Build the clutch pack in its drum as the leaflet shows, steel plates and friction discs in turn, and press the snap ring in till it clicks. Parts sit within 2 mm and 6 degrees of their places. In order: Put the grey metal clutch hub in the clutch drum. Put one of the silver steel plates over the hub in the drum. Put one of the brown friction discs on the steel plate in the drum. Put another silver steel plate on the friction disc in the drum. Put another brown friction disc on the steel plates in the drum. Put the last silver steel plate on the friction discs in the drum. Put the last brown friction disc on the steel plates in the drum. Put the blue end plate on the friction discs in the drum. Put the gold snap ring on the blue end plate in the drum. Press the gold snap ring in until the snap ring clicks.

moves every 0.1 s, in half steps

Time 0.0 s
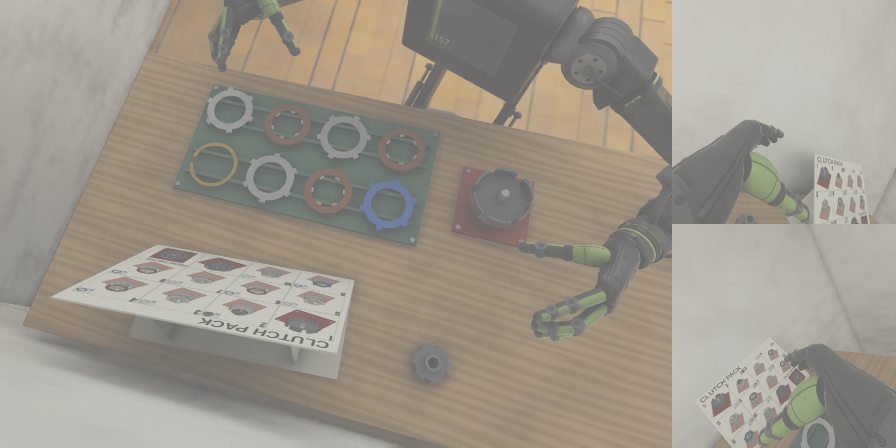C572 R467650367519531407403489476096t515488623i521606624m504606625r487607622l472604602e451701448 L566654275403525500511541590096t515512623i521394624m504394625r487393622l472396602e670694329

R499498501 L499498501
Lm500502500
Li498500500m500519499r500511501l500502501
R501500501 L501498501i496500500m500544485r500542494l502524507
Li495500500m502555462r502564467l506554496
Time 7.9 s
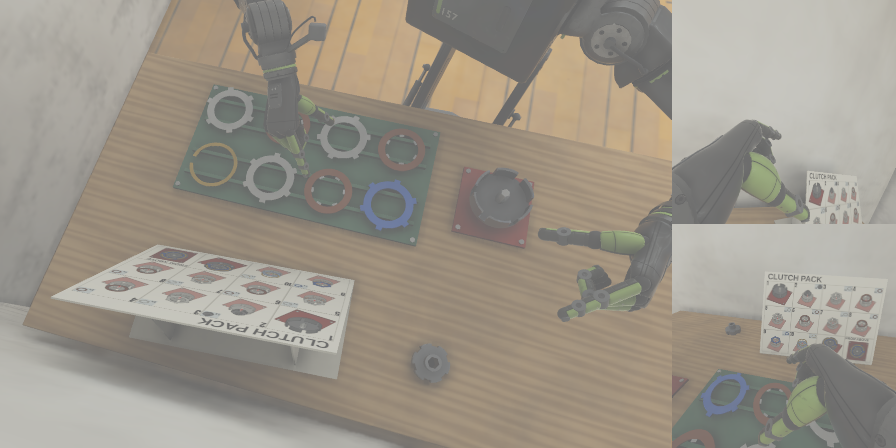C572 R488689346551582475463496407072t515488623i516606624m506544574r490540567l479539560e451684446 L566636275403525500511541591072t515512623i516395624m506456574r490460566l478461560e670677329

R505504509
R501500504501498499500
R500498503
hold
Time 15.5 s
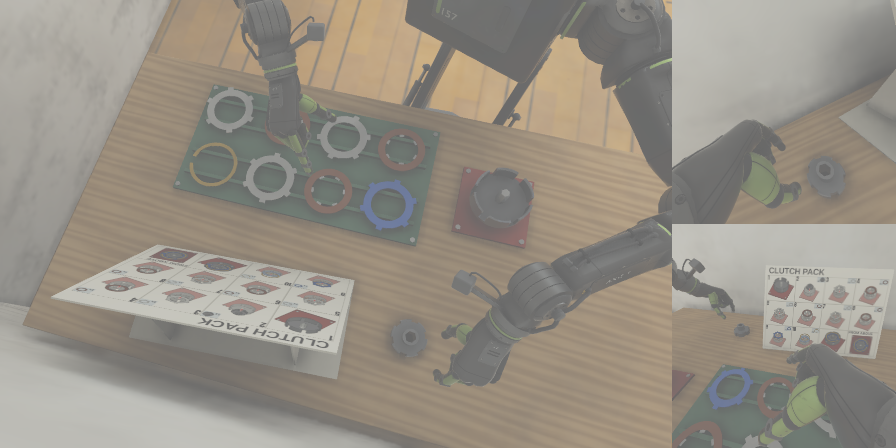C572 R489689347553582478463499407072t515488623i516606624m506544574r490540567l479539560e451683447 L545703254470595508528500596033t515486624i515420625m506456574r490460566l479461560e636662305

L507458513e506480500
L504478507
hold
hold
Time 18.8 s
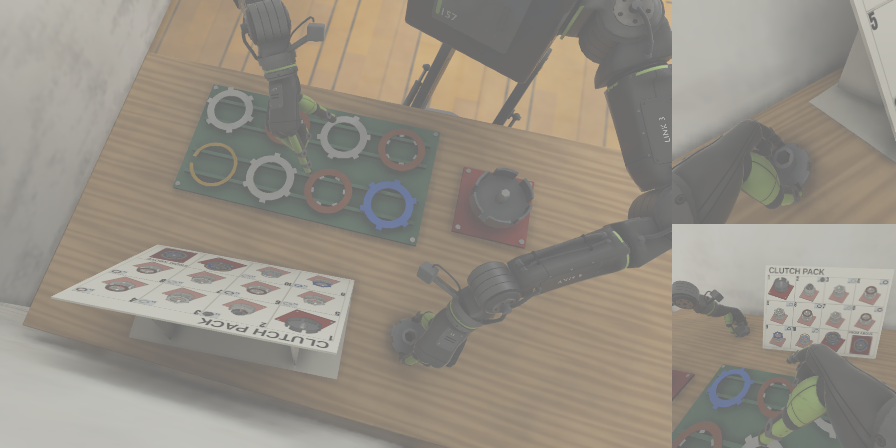C572 R489689347553582478463499407072t515488623i516606624m506544574r490540567l479539560e451683447 L533723261471595513538499592037t516489624i515419625m506456569r491460562l479460556e628669304

Lt500481498m500500497r500500497
Lm500500497r500500497l500500498
L503494503
L503478503m500500497r499499497l500500498
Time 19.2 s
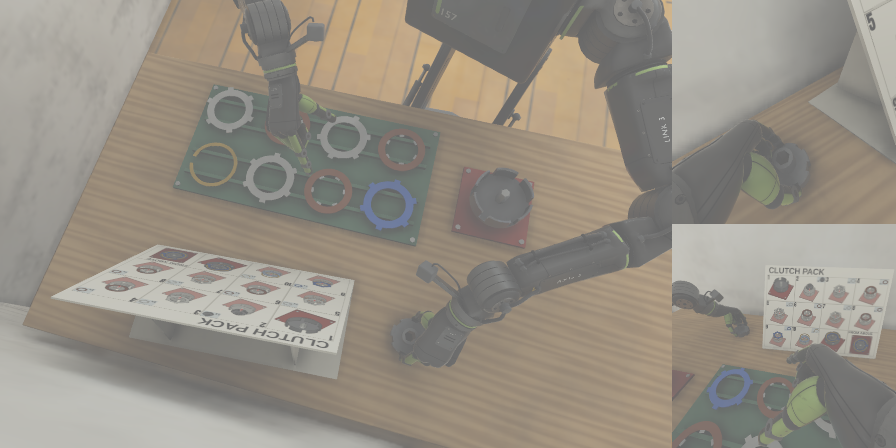C572 R489689347553582478463499407072t515488623i516606624m506544574r490540567l479539560e451683447 L533723261472595512538499592037t515489624i515418625m506455566r491460559l479460553e628669304

L504458504
L507430507m500500497l500499498
L512412516
L513408520t503481498m500499499r500499499l500499499
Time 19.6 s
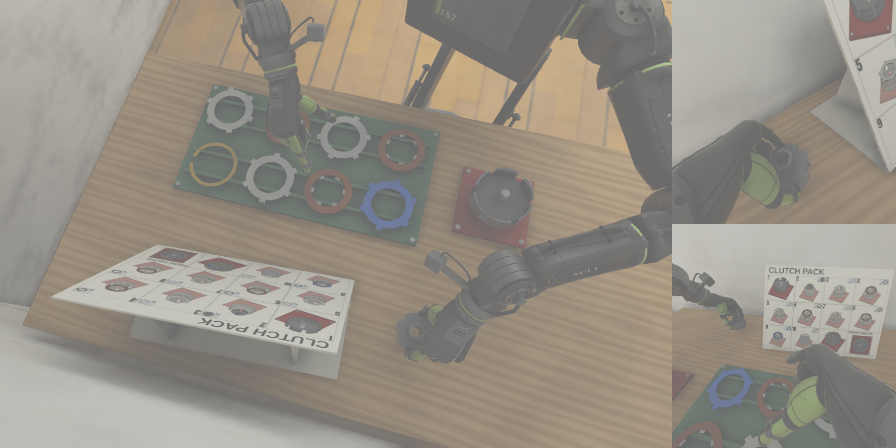C572 R489689347553582478463499407072t515488623i516606624m506544574r490540567l479539560e451683447 L534709263471595512538500592037t514489624i515419625m506455563r490459557l478459551e631665304

L515418522
L512436516
L509454510r500498499e508478500
L504474507
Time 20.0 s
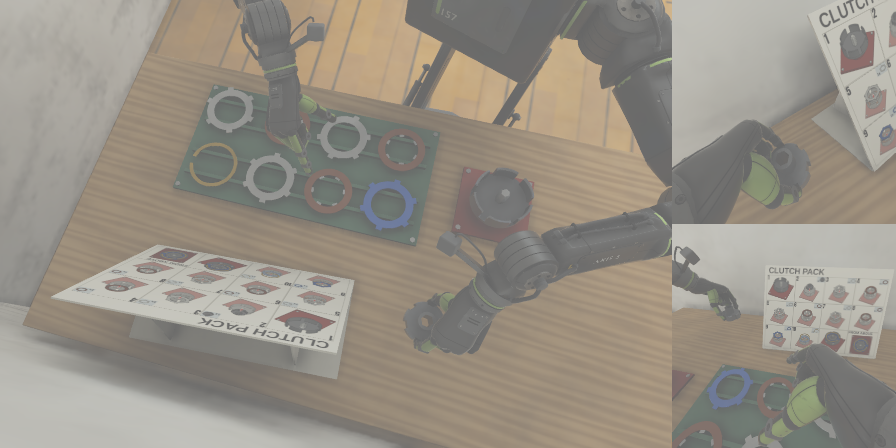C572 R489689347553582478463499407072t515488623i516606624m506544574r490540567l479539560e451683447 L537698266471595512538500592037t515489624i515419625m506455563r490457556l478459551e634660304

hold
hold
hold
hold
B497494506
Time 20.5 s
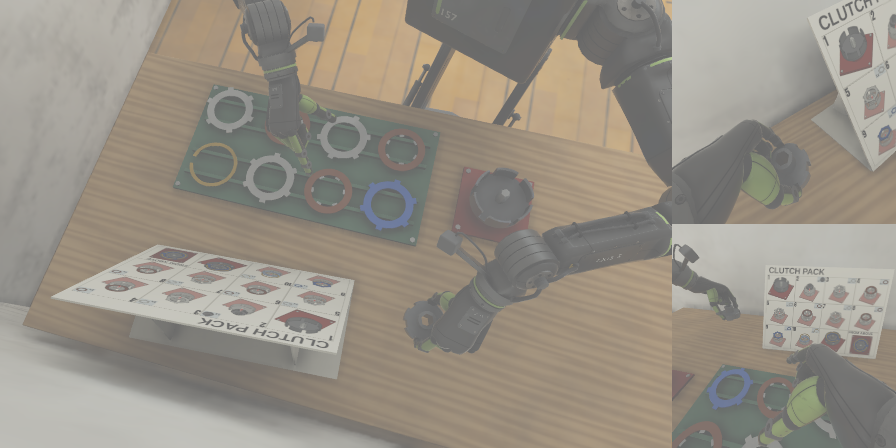C572 R489689347553582478463499407072t515488623i516606624m506544574r490540567l479539560e451683447 L536698266471595512538499592037t515489624i515419625m506455563r490457556l478459551e634659304

B492483517
L500492506497500500500 B487470529
B483459539
L495488512 B480450546
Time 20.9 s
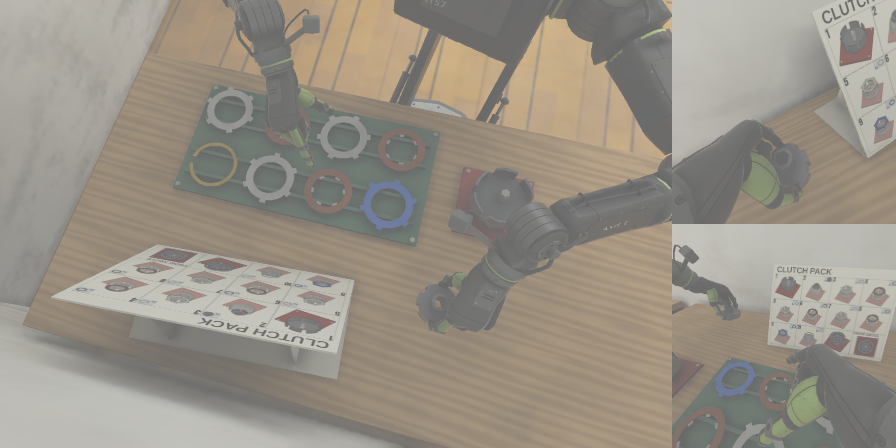C572 R489689351554582483471499404072t515488623i516606624m506544574r490540567l479539560e442683448 L542698273471595510531500595037t515489624i515419625m506455563r490457556l478459551e636659320

B478444552
B477441555
B477442555
B478445552
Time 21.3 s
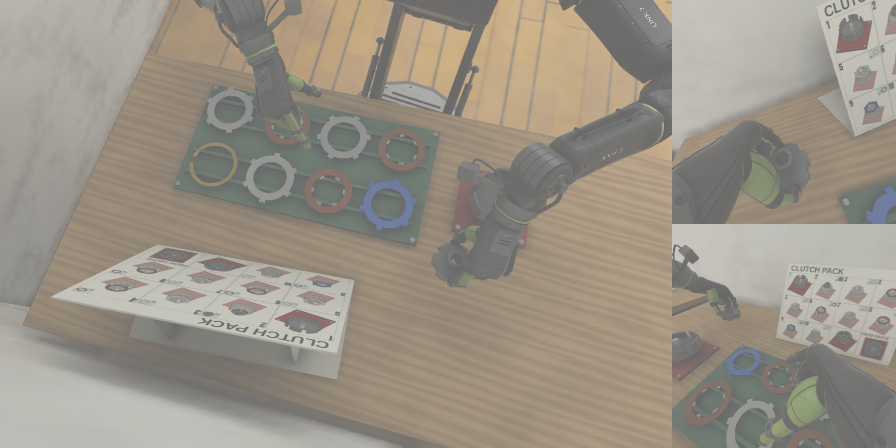C572 R485689361557582493488499401072t515488623i516606624m506544574r490540567l479539560e425683448 L551698294470595504514500599037t515489624i515419625m506455563r490457556l478459551e636659352

B480451546
B484460538
B488471529
B493483517
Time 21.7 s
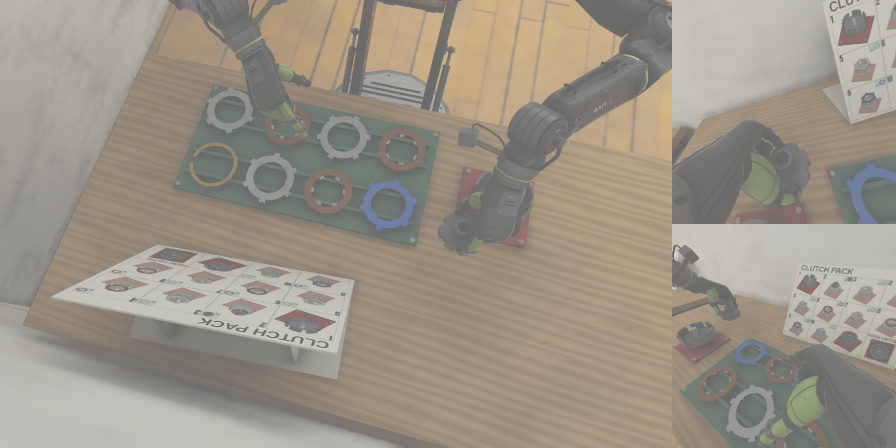C572 R481689366558582498498499400072t515488623i516606624m506544574r490540567l479539560e412683445 L555697307470595501503500600037t515489624i515419625m506455563r490457556l478459551e633659375

hold
hold
hold
hold
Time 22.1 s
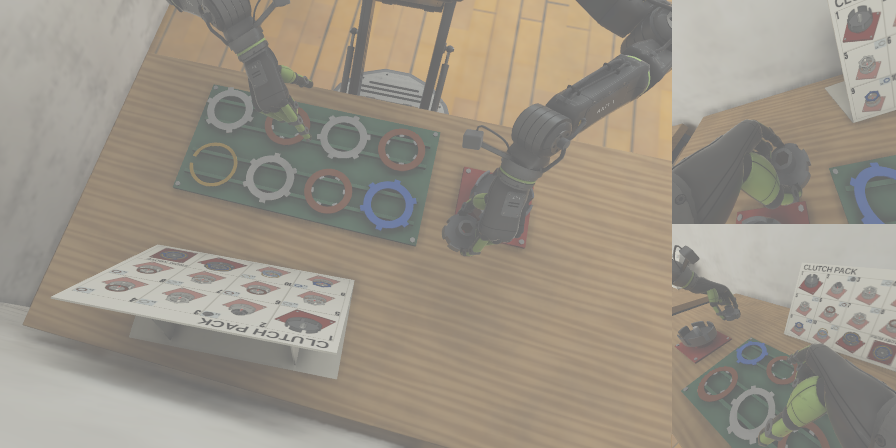C572 R483689365557582499499499400072t515488623i516606624m506544574r490540567l479539560e411683445 L556698306469595501503500600037t515489624i515419625m506455563r490457556l478459551e633659377

hold
hold
hold
hold
